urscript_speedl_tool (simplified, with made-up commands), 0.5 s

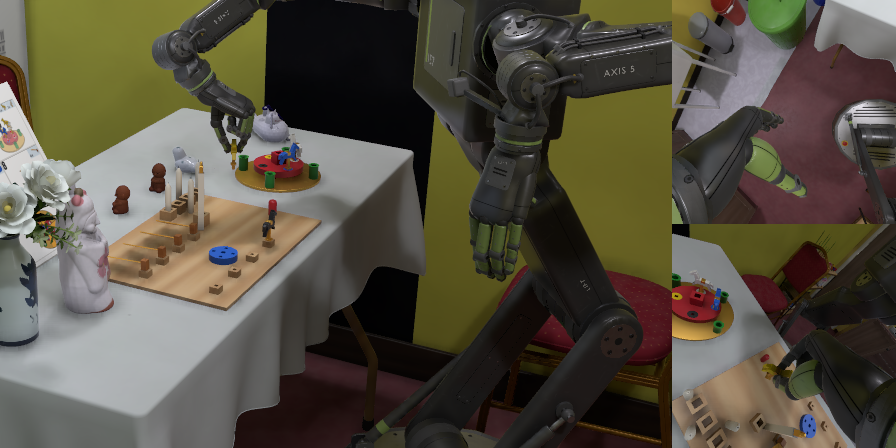R -152 745 2009, 4 100 1, 99 -4 11, 1, tips 16 35 124, 16 56 125, 7 45 63, -10 43 56, -22 42 51. L 262 606 1357, 38 82 42, 54 -57 62, 96, tips 15 12 123, 21 -106 124, 4 -106 125, -13 -107 122, -28 -104 102. Base. Camera 1635, 2 41 91, 100 -6 0

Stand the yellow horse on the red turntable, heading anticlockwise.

right: speedl(in_tool([0.142, 0.013, -0.006, -0.05, -0.02, 0.69]), a=5)
right: rq_move(255)
right: set_thumb([0.000, 0.000, 0.000])
right: set_index([0.000, 0.000, 0.000])
right: set_middle([0.000, 0.000, 0.000])
right: set_ring([0.000, 0.000, 0.000])
right: set_little([0.000, 0.000, 0.000])
left: speedl(in_tool([0.000, 0.001, 0.000, 0.00, 0.00, 0.00]), a=5)
left: rq_move(0)
left: set_thumb([0.000, 0.000, 0.000])
left: set_index([0.000, 0.000, 0.000])
left: set_middle([0.000, 0.000, 0.000])
left: set_ring([0.000, 0.000, 0.000])
left: set_little([0.000, 0.000, 0.000])
set_base([0.000, 0.000, 0.000])
